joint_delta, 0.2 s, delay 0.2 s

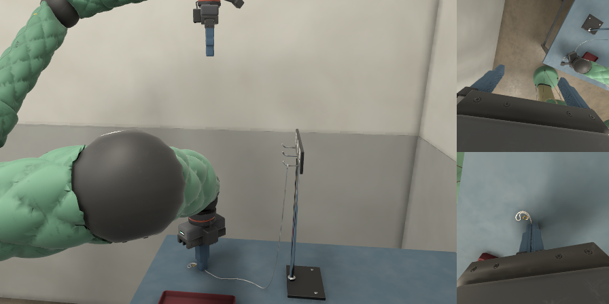R joints 107 12 -114 104 -78 67 -40, 667 138 12, 0 0 -100, 81 58 0, 0. L joints -18 135 35 90 133 -97 24, 695 438 515, 0 0 -100, 0 -100 0, 110. Torso joints 569. Camera 677 -708 558, 6 96 -29, 100 -6 0

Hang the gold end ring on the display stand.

R499496505489505506478502
